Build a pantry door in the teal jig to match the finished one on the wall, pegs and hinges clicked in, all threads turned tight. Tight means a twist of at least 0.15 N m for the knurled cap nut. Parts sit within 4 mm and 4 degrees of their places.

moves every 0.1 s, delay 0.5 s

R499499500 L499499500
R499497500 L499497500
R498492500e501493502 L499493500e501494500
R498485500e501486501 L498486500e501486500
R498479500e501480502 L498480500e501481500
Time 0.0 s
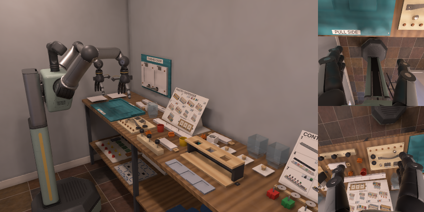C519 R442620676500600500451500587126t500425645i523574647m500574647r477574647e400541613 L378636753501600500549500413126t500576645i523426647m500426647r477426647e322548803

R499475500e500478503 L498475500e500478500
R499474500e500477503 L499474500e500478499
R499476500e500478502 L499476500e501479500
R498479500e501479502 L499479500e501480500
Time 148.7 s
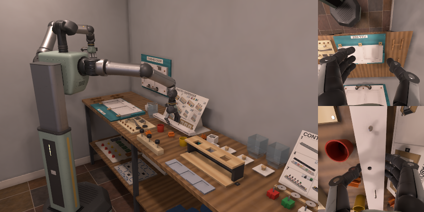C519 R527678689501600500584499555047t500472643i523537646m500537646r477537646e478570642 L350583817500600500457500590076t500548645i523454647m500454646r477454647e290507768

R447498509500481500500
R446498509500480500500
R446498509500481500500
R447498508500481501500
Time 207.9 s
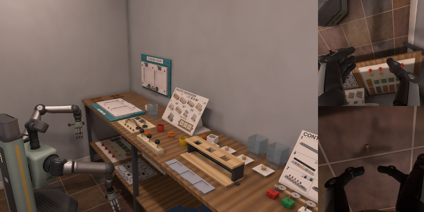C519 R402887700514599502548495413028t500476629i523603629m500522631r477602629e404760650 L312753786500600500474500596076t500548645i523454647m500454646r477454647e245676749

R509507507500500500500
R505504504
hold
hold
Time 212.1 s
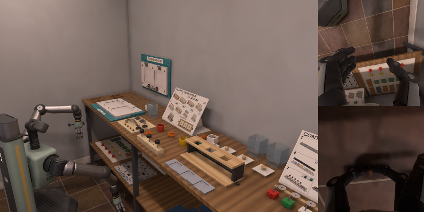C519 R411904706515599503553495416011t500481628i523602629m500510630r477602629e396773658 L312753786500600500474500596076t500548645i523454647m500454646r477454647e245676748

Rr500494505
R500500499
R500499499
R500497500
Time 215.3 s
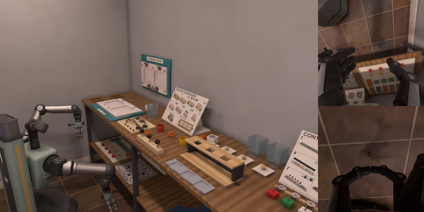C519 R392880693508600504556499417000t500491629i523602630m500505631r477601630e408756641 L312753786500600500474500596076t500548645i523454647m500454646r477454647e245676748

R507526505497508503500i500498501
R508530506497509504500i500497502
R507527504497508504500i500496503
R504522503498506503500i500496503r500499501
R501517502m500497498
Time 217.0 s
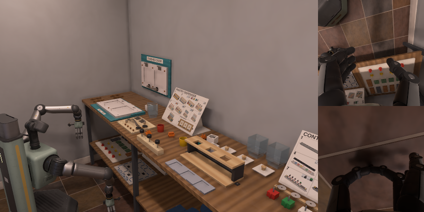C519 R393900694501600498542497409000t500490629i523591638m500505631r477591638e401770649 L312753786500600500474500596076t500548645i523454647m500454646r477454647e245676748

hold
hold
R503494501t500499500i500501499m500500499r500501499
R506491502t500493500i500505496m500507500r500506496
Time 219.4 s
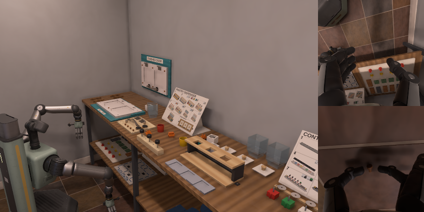C519 R392902693501600498558497418029t500476629i523603629m500522631r477602629e401770650 L312753786500600500474500596076t500548645i523454647m500454646r477454647e245676748

hold
Rt500501500m500499500
hold
Rt500502501m500498500
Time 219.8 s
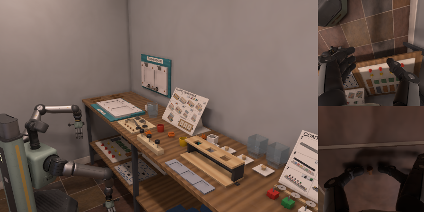C519 R392904693501600497557497418029t500476629i523603629m500522631r477602629e400772650 L312753786500600500474500596076t500548645i523454647m500454646r477454647e245676748

R500501499t500505500m500495500
R500502499
Rm500495500
Rm500495500
Rm500495500
Rt500503500m500495500
Rm500495500
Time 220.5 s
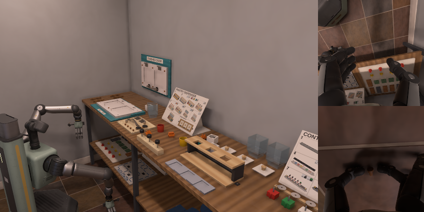C519 R392904694501600498558498418025t500478629i523603629m500520631r477602629e400772650 L312753786500600500474500596076t500548645i523454647m500454646r477454647e245676748

Rt500504500m500495500
Rm500495500
Rt500504500m500495500
Rt500500501m500499499
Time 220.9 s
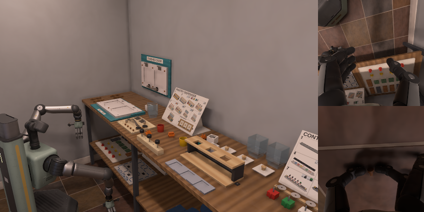C519 R392904694501600498558498418017t500480628i523603629m500515630r477602629e400772650 L312753786500600500474500596076t500548645i523454647m500454646r477454647e245676748

Rt500502499i500498502m500497498r500498502
R500501499i500494505m500496497r500495504
R500499499t500503499i500492506m500495498r500494505
R500497499i500493506r500494505
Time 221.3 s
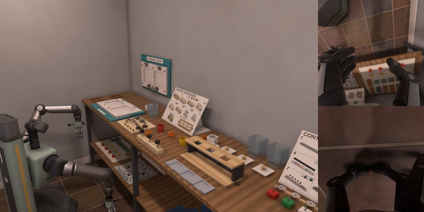C519 R392904693501600498557498418011t500482628i523603629m500511631r477602629e400772650 L312753786500600500474500596076t500548645i523454647m500454646r477454647e245676748

R499496499i500494505r500494505
R499494500t500503499i500494505m500495498r500493505
R500492500t500504499r500493504
R501491500r500493504
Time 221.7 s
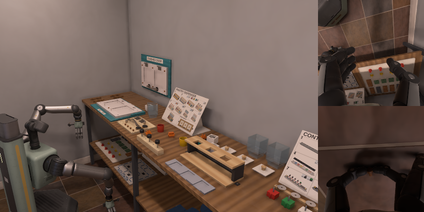C519 R392904693501600498557498418011t500482628i523600632m500510630r477599632e400772650 L312753786500600500474500596076t500548645i523454647m500454646r477454647e245676748

R500491500r500493504
R500490500
R500490500r500495503
R500494500
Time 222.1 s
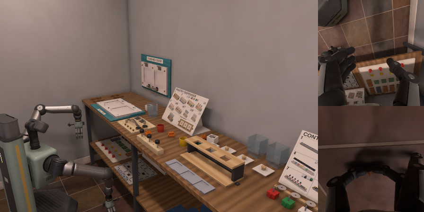C519 R392902693501600498557497418010t500482628i523593637m500510630r477592637e400771650 L312753786500600500474500596076t500548645i523454647m500454646r477454647e245676748

hold
hold
R500499500
R499498499
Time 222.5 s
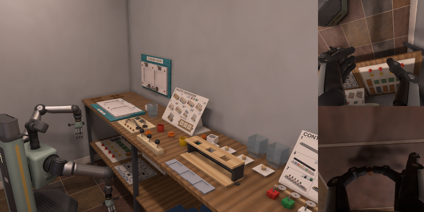C519 R392899693501600498557497418010t500483629i523591638m500510630r477585641e402768649 L312753786500600500474500596076t500548645i523454647m500454646r477454647e245676748

R495494496501500500500
R491490493
R488489492
R488488491501500500500
R488488492501500501500
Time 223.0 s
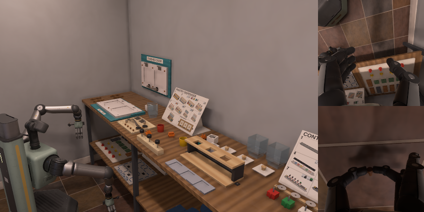C519 R392898693501600498557497418010t500483629i523591638m500510630r477583643e402768648 L312753786500600500474500596076t500548645i523454647m500454646r477454647e245676748

R489488492
R488489491
R489490492501500500500e503494496
R493493495
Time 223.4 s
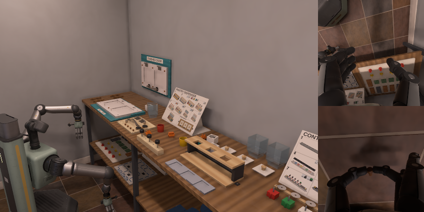C519 R387893690501600499557499418010t500483629i523591638m500510630r477583643e405765644 L312753786500600500474500596076t500548645i523454647m500454646r477454647e245676748

hold
hold
hold
hold
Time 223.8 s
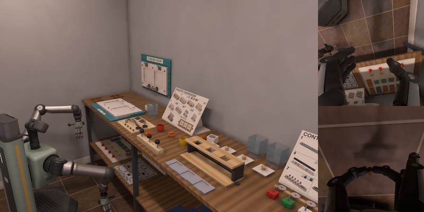C519 R383889686500600500557499418010t500483629i523591638m500510630r477583643e406763641 L312753786500600500474500596076t500548645i523454647m500454646r477454647e245676748

R500485500
R499470500
R500461499
R499459498
R499458499
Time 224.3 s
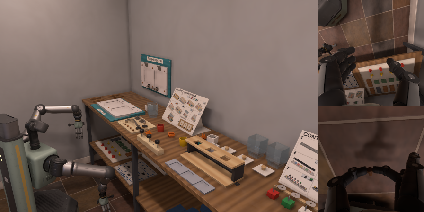C519 R382888686500600500557500418010t500483629i523591638m500510630r477583643e407761640 L312753786500600500474500596076t500548645i523454647m500454646r477454647e245676748

R499458499
R500458499
R500458499
R499458499e502476495
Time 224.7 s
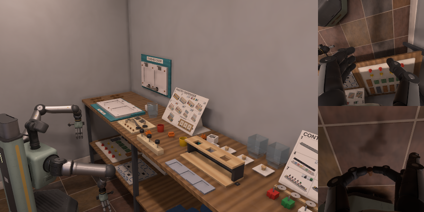C519 R382875685500600500557500418010t500483629i523591638m500510630r477583643e409755637 L312753786500600500474500596076t500548645i523454647m500454646r477454647e245676748

R499459499e502476494
R499461499e501482494
R499467499e500486494
R500481500
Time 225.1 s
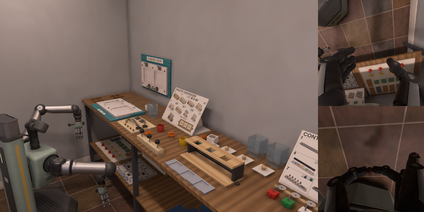C519 R381857685500600501557500418010t500483629i523591638m500510630r477583643e412746631 L312753786500600500474500596076t500548645i523454647m500454646r477454647e245676748

R500493500
hold
hold
hold
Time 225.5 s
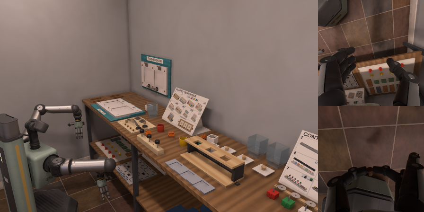C519 R381839685500600501557500418010t500483629i523591638m500510630r477583643e413735626 L312753786500600500474500596076t500548645i523454647m500454646r477454647e245676749

hold
R499500500
R499500501
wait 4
R500496499 L499496500
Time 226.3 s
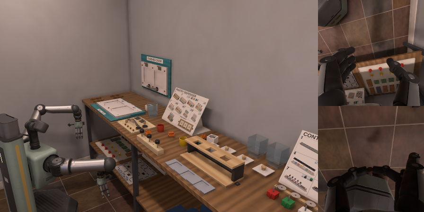C519 R381837685500600500557500418010t500483629i523591638m500510630r477583643e413734626 L312753786500600500474500596076t500548645i523454647m500454646r477454647e245676749

R500493499e500494501 L499493500e502495500
R499489500e500489503 L499489499e502490501
R499486501e500486503 L499487499e502487501
R500484500e500485502 L499484500e502485501
R500480500e500482501 L500480500e502482501
R500477500e500479501 L500477499e502479500
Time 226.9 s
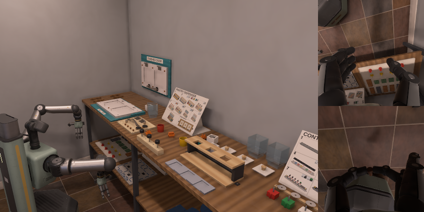C519 R381836685500600500557500418010t500483629i523591638m500510630r477583643e413733626 L312752786500600500474500596076t500548645i523454647m500454646r477454647e245675748

R500475499e500478501 L499476499e502479499
R500474499e500478500 L499474500e503479498
R499476500e500480501 L499476500e503480499
R499478500e500480502 L499479499e502480500
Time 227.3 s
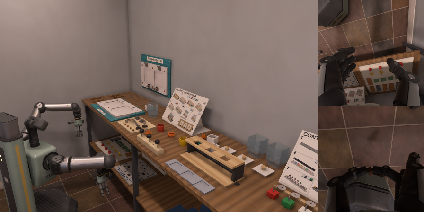C519 R381831685500600500557500418010t500483629i523591638m500510630r477583643e413728627 L312747786500600500474500596076t500548645i523454647m500454646r477454647e245670748

R499480500e500480502 L499480499e502481501
R500480500e500481502 L499480500e502482501
R500479500e500481501 L499479500e502481501
R500478499e500480501 L499479499e502480500
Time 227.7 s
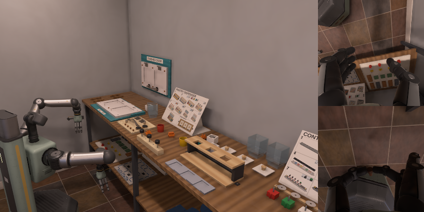C519 R381821685500600500557500418010t500483629i523591638m500510630r477583643e413719626 L312736786500600500474500596076t500548645i523454647m500454646r477454647e245660748

R499479499e500480502 L499480499e502481501
R499479500e500480502 L499479500e502481501
R499479500e500480502 L499479500e502480501
R500478500e500479502 L499478499e502479500
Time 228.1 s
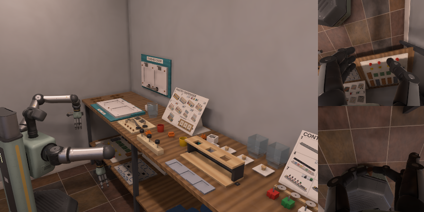C519 R381811685500600500557500418010t500483629i523591638m500510630r477583643e413708626 L312726786500600500474500596076t500548645i523454647m500454646r477454647e245649748

R500479500e500479502 L499479499e502480500
R500479500e500480502 L499479500e502481501
R499478499e500480501 L499479500e503481501
R499478500e500480501 L499479500e502480500
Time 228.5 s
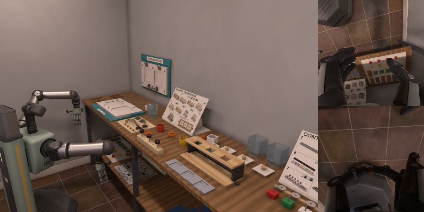C519 R381802685500600500557500418010t500483629i523591638m500510630r477583643e413699626 L312717786500600500474500596076t500548645i523454647m500454646r477454647e245640748

R500479500e500480502 L499479499e502480500
R500480500e500480502 L499479499e502481501
R499480499e500481502 L499480499e502481501
R499477500e500480501 L499478500e503480500
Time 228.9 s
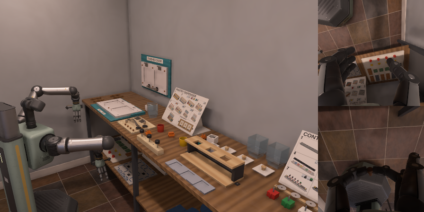C519 R381794685500600500557500418010t500483629i523591638m500510630r477583643e413692626 L312709786500600500474500596076t500548645i523454647m500454646r477454647e245633748

R499478500e500480501 L499478500e503481500
R500479500e500480502 L499479499e502481501
R500479499e500480502 L499479499e502481500
R499479499e500480502 L499479500e503481500
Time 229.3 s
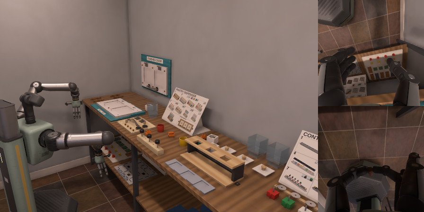C519 R381785685500600500557500418010t500483629i523591638m500510630r477583643e413683626 L312700786500600500474500596076t500548645i523454647m500454646r477454647e245624748

R499479500e500481502 L499480500e502481501
R499479500e500481502 L499480499e502480501
R499478500e500479502 L499479499e502480501
R500478499e500479502 L499478499e502480500
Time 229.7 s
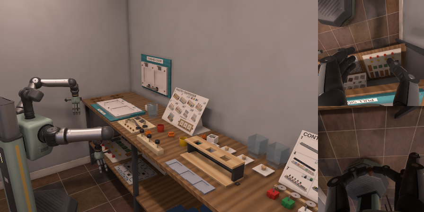C519 R381775685500600500557500418010t500483629i523591638m500510630r477583643e413672626 L312690786500600500474500596076t500548645i523454647m500454646r477454647e245613748

R500479499e500480502 L499479500e503481500
R499479500t500504498m500496499e500481502 L499479500e503481500
R499479500e500481502 L499479499e502481500
R499480500e500481502 L499480499e502481501
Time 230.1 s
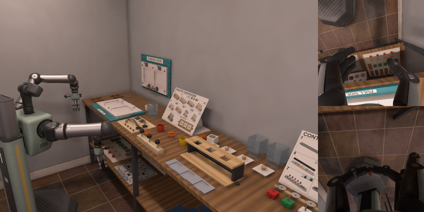C519 R381767685500600500557500418010t500483629i523591638m500510630r477583643e413665626 L312682786500600500474500596076t500548645i523454647m500454646r477454647e245606748

R499478499e500480502 L498479500e502481501
R499478500t500503498m500494497e500479502 L498479500e503481500
R500480500e500481502 L499480499e503481500
R500480499e500481502 L499480499e503481501
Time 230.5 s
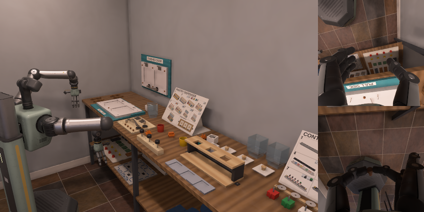C519 R381758685500600500557500418010t500483629i523591638m500510631r477583643e413656626 L312673786500600500474500596076t500548645i523454647m500454646r477454647e245597748

R499480499e500480502 L499480499e502481502
R499482500e500481503 L499482500e502482502
R499485500e500483503 L499485500e502484503
R499488500e500488503 L499489500e502489502
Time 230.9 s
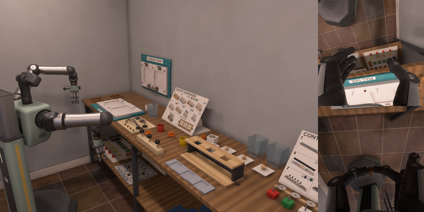C519 R381748685500600500557500418009t500484628i523591638m500511631r477583643e413645626 L312663786500600500474500596076t500548645i523454647m500454646r477454647e245586748

R499491500e500493502 L499492499e502493501
L498495499
R500497499
hold
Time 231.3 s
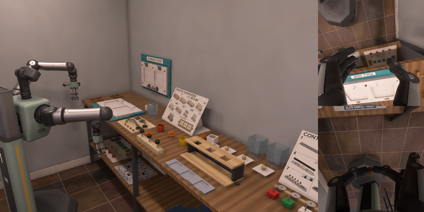C519 R381741685500600500557500418009t500484628i523591638m500511631r477583643e413638626 L312656786500600500474500596076t500548645i523454647m500454646r477454647e245580748

R499498500
hold
hold
R499498500t500502499m500493496 L499498500
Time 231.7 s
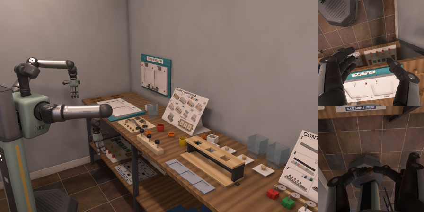C519 R381738685500600500557500418009t500484628i523591638m500511631r477583643e413635627 L312653786500600500474500596076t500548645i523454647m500454646r477454647e244576749

R499495500e500496502 L499495500e503497500
R499491499e500491502 L499491499e503492500
R499486499e500487502 L499487499e503488501
R499482500e500484502 L499483499e503484501
R500478500e500480502 L499478499e503480500
